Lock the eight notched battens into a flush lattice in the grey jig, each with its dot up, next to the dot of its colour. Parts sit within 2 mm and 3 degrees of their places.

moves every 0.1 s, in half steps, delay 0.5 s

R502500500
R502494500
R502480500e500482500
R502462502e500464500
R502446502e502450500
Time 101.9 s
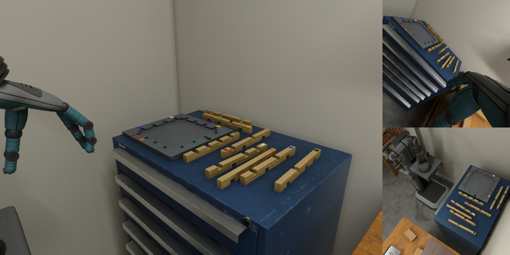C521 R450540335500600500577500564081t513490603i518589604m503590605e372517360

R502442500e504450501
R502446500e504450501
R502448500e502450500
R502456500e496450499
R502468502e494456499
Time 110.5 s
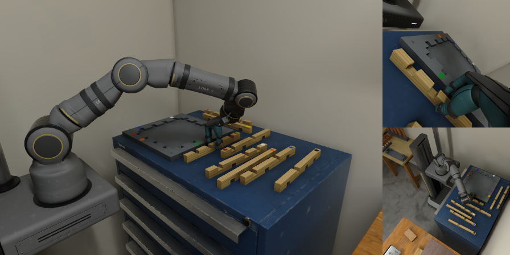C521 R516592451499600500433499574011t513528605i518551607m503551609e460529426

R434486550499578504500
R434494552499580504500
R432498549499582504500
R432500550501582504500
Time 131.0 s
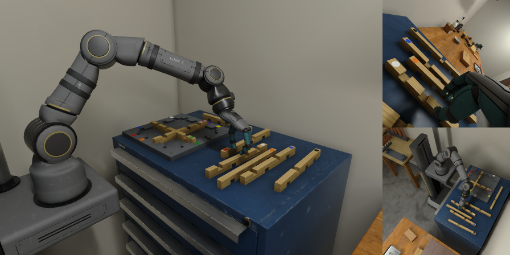C521 R532584427500600500563500422024t513521604i518557605m503557605e440513434

R502522500
R500520500
R500518500
R500516500
hold
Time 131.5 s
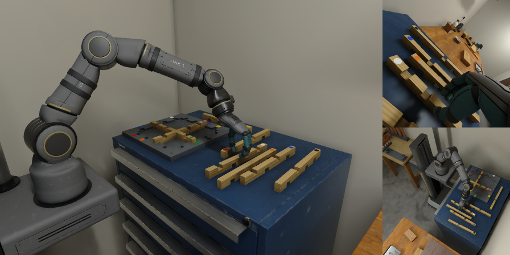C521 R532587427500600500563500422024t513521604i518557605m503557605e440514435

R500506500
hold
hold
hold
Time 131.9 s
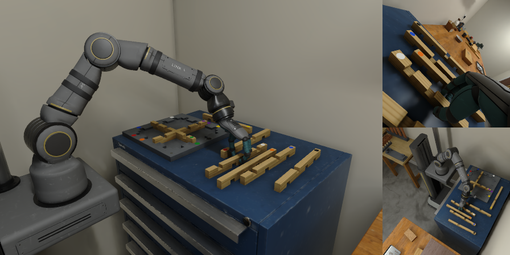C521 R532591427500600500563500422024t513521604i518557605m503557605e441515436

Rt500505500i500494500m500494500
Rt500510500i500492500m500492500
Ri500492500
Ri500494500
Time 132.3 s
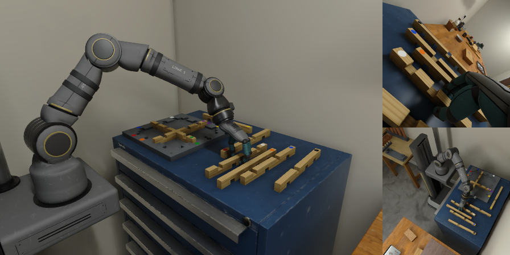C521 R532593427500600500563500422024t513521604i518557605m503557605e442515436

Rt500509499i499493499m501495499
Rt501513498i499491499m501493498
Rt501517496i499490498m501491497
Rt501521495i499488497m500489497
Rt501523492m500488495
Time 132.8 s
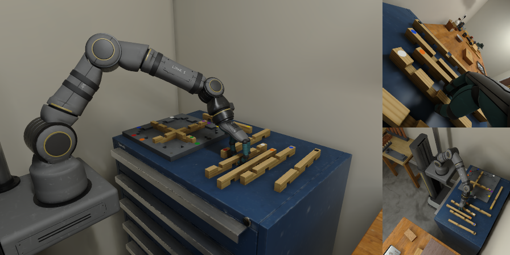C521 R532593427500600500563500422013t513526605i518551606m503552606e442515436

Rt501524492m500487494
hold
hold
R500476500
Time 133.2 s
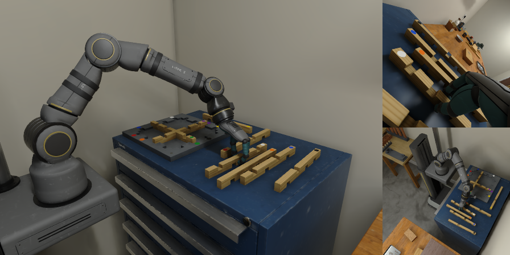C521 R532592427500600500563500422011t513527606i518550607m504550607e442515436

R497452503500498500500
R490428522500486500500
R478428548500470500500
R463444584500446500500
R451468610500428500500
R443488624500416500500
R440496629500414500500
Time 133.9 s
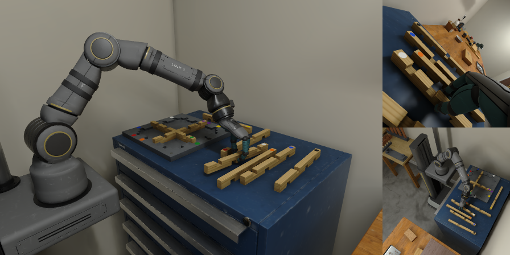C521 R532587428500600500563500423010t513527606i518551607m503550607e439513435

R440500629500414502500
R440500629500414502500
R442500630501414502500
R442502628502414500500
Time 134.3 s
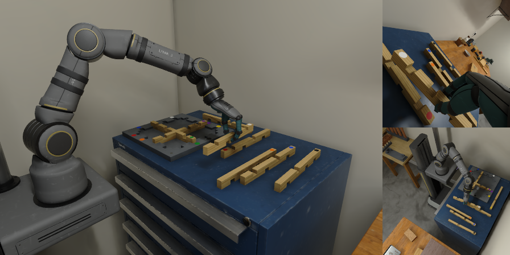C521 R526579440500600500582500443010t513527606i518551607m503550607e432508431

R443504624502416500500
R447508617502422500500
R455514602501432502500
R466520582501446502500
